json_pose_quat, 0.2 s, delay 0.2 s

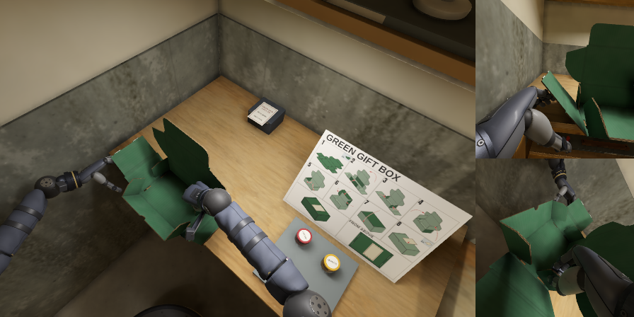R 526 26 908, 18 -6 -98, 19 98 -3, 0, tips 17 41 123, 22 54 126, 4 51 123, -12 47 121, -28 50 109. L 524 335 889, 32 -72 -62, -93 -10 -36, 88, tips 15 5 125, 21 -99 126, 4 -98 125, -12 -99 122, -28 -99 105. Base. Camera 242 -206 1714, 53 20 -83, 40 -92 3
{"right": {"position": [0.526, 0.026, 0.908], "rotation": [0.094, 0.094, 0.991, -0.023], "gripper": 0.000, "thumb": [0.017, 0.041, 0.123], "index": [0.022, 0.054, 0.126], "middle": [0.004, 0.051, 0.123], "ring": [-0.012, 0.047, 0.121], "little": [-0.028, 0.050, 0.109]}, "left": {"position": [0.524, 0.335, 0.889], "rotation": [0.145, 0.617, -0.654, 0.412], "gripper": 0.088, "thumb": [0.015, 0.005, 0.125], "index": [0.021, -0.099, 0.126], "middle": [0.004, -0.098, 0.125], "ring": [-0.012, -0.099, 0.122], "little": [-0.028, -0.099, 0.105]}, "base": [0.000, 0.000, 0.000]}

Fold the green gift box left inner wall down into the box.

{"right": {"position": [0.540, 0.019, 0.886], "rotation": [0.012, 0.095, 0.995, -0.005], "thumb": [0.017, 0.066, 0.111], "index": [0.020, 0.035, 0.118], "middle": [0.004, 0.048, 0.122], "ring": [-0.011, 0.044, 0.120], "little": [-0.027, 0.051, 0.109]}, "left": {"position": [0.531, 0.331, 0.887], "rotation": [0.146, 0.617, -0.654, 0.413], "index": [0.021, -0.098, 0.126], "ring": [-0.012, -0.098, 0.122], "little": [-0.028, -0.098, 0.106]}, "base": [0.000, 0.000, -0.001]}
